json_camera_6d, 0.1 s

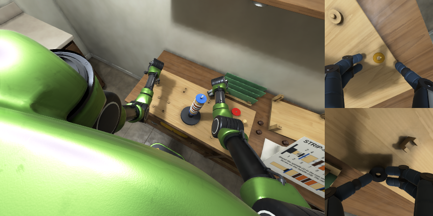R 412 -111 972, -4 28 96, -97 24 -11, 23, tips 0 -20 129, 12 20 130, -12 20 130. L -59 -247 1014, 0 40 91, -34 -86 38, 67, tips 0 43 146, 12 -41 147, -12 -42 147. Base. Camera 878, 0 -40 -92
{"right": {"position": [0.412, -0.111, 0.972], "rotation": [0.259, 0.930, -0.259, -0.965, 0.239, -0.106], "gripper": 0.023, "thumb": [0.000, -0.020, 0.129], "index": [0.012, 0.020, 0.130], "middle": [-0.012, 0.020, 0.130]}, "left": {"position": [-0.059, -0.247, 1.014], "rotation": [-0.941, 0.310, -0.135, -0.338, -0.861, 0.381], "gripper": 0.067, "thumb": [0.000, 0.043, 0.146], "index": [0.012, -0.041, 0.147], "middle": [-0.012, -0.042, 0.147]}, "base": [0.000, 0.000, 0.000]}

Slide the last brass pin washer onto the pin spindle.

{"right": {"position": [0.412, -0.119, 0.952], "rotation": [0.259, 0.930, -0.259, -0.965, 0.239, -0.106], "gripper": 0.009, "thumb": [0.000, -0.015, 0.126], "index": [0.012, 0.017, 0.129], "middle": [-0.012, 0.017, 0.129]}, "left": {"position": [-0.059, -0.247, 1.014], "rotation": [-0.941, 0.310, -0.134, -0.338, -0.861, 0.380], "gripper": 0.067, "thumb": [0.000, 0.043, 0.146], "index": [0.012, -0.041, 0.147], "middle": [-0.012, -0.042, 0.147]}, "base": [0.000, 0.000, 0.000]}
